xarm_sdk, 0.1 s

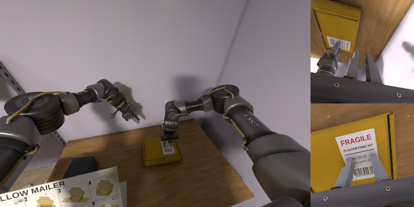R 520 -214 931, 3 -1 -100, -10 -99 0, 36. L 642 -42 1075, -5 -50 -87, 99 -10 0, 15. Base. Camera 141 -23 1547, 79 -22 -57, -26 -97 0
right.set_servo_cartesian([519.8, -214.3, 930.7, 179.9, -2.0, -5.8])
right.set_gripper_position(280)
left.set_servo_cartesian([642.1, -41.9, 1074.9, -179.9, 30.0, 84.3])
left.set_gripper_position(116)
base.move(0.0, 0.0, 0.0)

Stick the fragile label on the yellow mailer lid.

right.set_servo_cartesian([505.3, -213.3, 921.9, 179.9, -2.0, -5.8])
left.set_servo_cartesian([641.6, -42.1, 1075.3, -179.9, 30.0, 84.3])
base.move(-0.1, 0.0, 0.0)
